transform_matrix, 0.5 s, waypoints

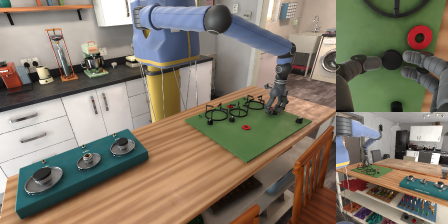R 785 208 20, 0 -1 -100, 9 100 -1, 34, tips 0 -30 159, 15 27 160, -15 27 160. Base. Camera 1282 -838 584, -76 46 -47, 55 83 -7
matrix: -0.996 0.095 0.001 0.785 0.095 0.995 -0.007 0.208 -0.002 -0.006 -1.000 0.020; gripper: 0.034; thumb: 0.000 -0.030 0.159; index: 0.015 0.027 0.160; middle: -0.015 0.027 0.160
base: 0.000 0.000 0.000

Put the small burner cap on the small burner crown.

matrix: -0.996 0.094 0.002 0.785 0.094 0.996 -0.007 0.207 -0.002 -0.007 -1.000 0.019; gripper: 0.030; thumb: 0.000 -0.031 0.159; index: 0.015 0.018 0.160; middle: -0.015 0.024 0.160
